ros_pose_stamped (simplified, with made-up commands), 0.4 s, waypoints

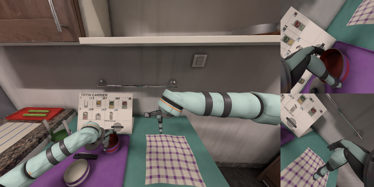R 527 -72 245, 0 0 -100, 100 0 0, 81, tips 13 -10 103, 18 89 104, 3 90 105. L 548 204 70, 0 0 -100, -97 24 0, 81, tips 13 14 101, 18 -95 100, 3 -93 104. Base. Camera 173 4 576, 90 4 -43, 4 -100 -1
right_pose: {position: {x: 0.5273, y: -0.0721, z: 0.2451}, orientation: {x: -0.707, y: -0.707, z: 0.001, w: 0.001}}
right_gripper: {position: 0.0806}
right_thumb: {thumb_x: 0.0126, thumb_y: -0.0103, thumb_z: 0.1033}
right_index: {index_x: 0.0178, index_y: 0.0890, index_z: 0.1043}
right_middle: {middle_x: 0.0034, middle_y: 0.0896, middle_z: 0.1053}
left_pose: {position: {x: 0.5484, y: 0.2038, z: 0.0700}, orientation: {x: 0.616, y: -0.788, z: 0.001, w: 0.002}}
left_gripper: {position: 0.0806}
left_thumb: {thumb_x: 0.0134, thumb_y: 0.0141, thumb_z: 0.1012}
left_index: {index_x: 0.0183, index_y: -0.0950, index_z: 0.0999}
left_middle: {middle_x: 0.0034, middle_y: -0.0931, middle_z: 0.1037}
base: {forward: 0.0000, left: 0.0000, turn_left: 0.000}

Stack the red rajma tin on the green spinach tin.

right_pose: {position: {x: 0.5261, y: -0.0713, z: 0.2458}, orientation: {x: -0.707, y: -0.707, z: 0.002, w: 0.000}}
left_pose: {position: {x: 0.5160, y: 0.2851, z: 0.1036}, orientation: {x: 0.623, y: -0.782, z: 0.001, w: 0.003}}
left_thumb: {thumb_x: 0.0114, thumb_y: -0.0040, thumb_z: 0.1052}
left_index: {index_x: 0.0173, index_y: -0.0811, index_z: 0.1039}
left_middle: {middle_x: 0.0044, middle_y: -0.0782, middle_z: 0.1057}
base: {forward: 0.0000, left: -0.0001, turn_left: 0.000}
